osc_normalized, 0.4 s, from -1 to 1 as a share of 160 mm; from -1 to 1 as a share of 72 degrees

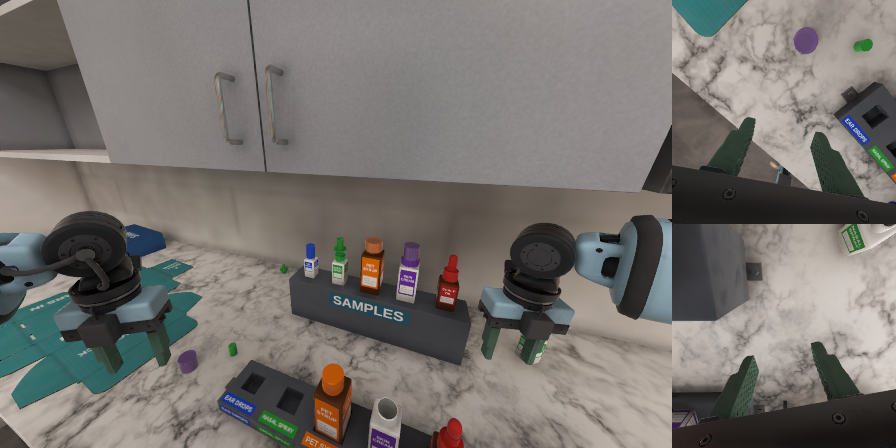R 501 -311 113, 0 0 -100, -16 -99 0, 56. L 462 316 143, 1 0 -100, 20 -98 0, 59. Base. Camera 199 0 472, 94 0 -34, 0 -100 0

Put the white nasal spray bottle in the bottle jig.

[0.332, -0.461, 0.019, 0.003, 0.000, 0.178, -0.02, 0.000, 0.000, 0.000, 0.000, 0.000, 0.000, -0.07, 0.000, 0.000, 0.000]
